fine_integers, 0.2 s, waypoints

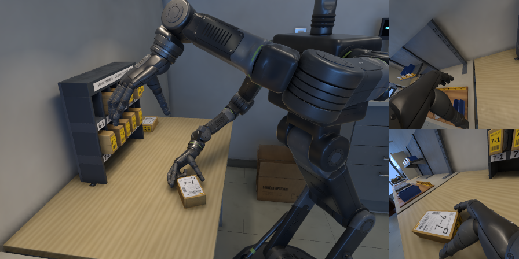R 396 -139 829, 7 82 -57, 100 -9 0, 96, tips 15 -12 123, 24 106 124, 6 107 125, -10 40 66, -22 40 59. L 567 94 1203, 0 0 -100, -100 0 0, 96, tips 15 12 123, 21 -106 124, 4 -106 125, -13 -107 122, -28 -104 102. Base. Camera 641 686 1412, -30 -87 -40, -94 33 -3
39585,-13928,82920,-17212,-15823,-9043,9600,1529,-1201,12310,2374,10603,12418,622,10663,12537,-1005,4014,6596,-2165,3951,5939,56652,9362,120261,22215,-22213,-36,9600,1509,1197,12310,2110,-10564,12424,398,-10617,12530,-1254,-10692,12153,-2813,-10436,10223,0,0,0

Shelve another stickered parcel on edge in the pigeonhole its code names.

39557,-13915,82900,-17206,-15820,-9027,9600,1531,-1200,12313,2370,10598,12420,615,10679,12525,-1007,4019,6528,-2177,3967,5891,56624,9383,120269,22210,-22210,-30,9600,1504,1196,12310,2112,-10564,12424,398,-10617,12530,-1257,-10692,12154,-2815,-10436,10223,-1,18,1
